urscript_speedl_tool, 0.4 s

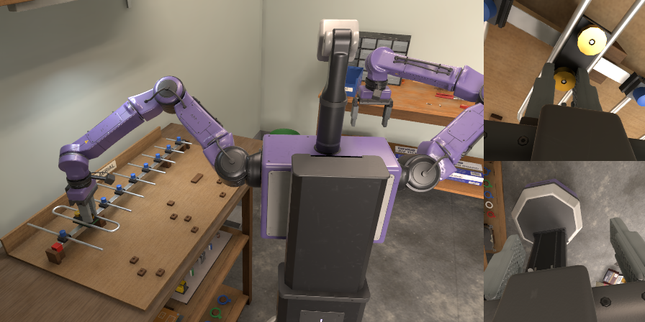R 428 559 1168, 0 100 0, 100 0 -7, 94. L -490 767 935, 0 100 0, 7 0 100, 23. Base. Camera 859, 0 52 85, 100 1 0

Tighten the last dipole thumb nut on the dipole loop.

speedl(in_tool([0.000, 0.000, 0.000, 0.00, 0.00, 0.00]), a=5) # right
rq_move(0) # right
speedl(in_tool([0.000, 0.000, -0.002, -0.01, -0.01, 2.00]), a=5) # left
rq_move(205) # left
set_base([0.000, 0.000, 0.000])
